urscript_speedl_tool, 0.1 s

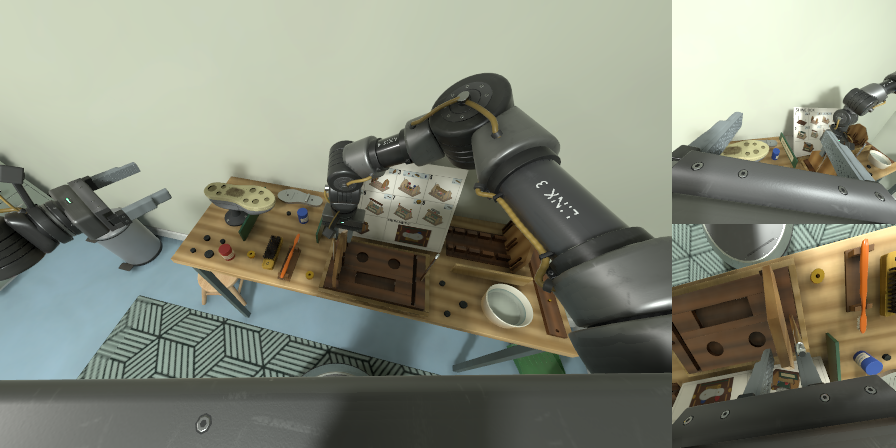R 21 613 407, 0 100 1, -97 0 23, 30. L -367 323 342, 61 11 79, 79 0 -61, 110. Base. Camera 1564, 0 80 60, 100 0 0

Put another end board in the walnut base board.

speedl(in_tool([-0.004, 0.003, -0.164, 0.00, 0.00, 0.00]), a=5) # right
rq_move(186) # right
speedl(in_tool([0.000, 0.000, 0.000, 0.00, 0.00, 0.00]), a=5) # left
rq_move(0) # left
set_base([0.000, 0.000, 0.00])
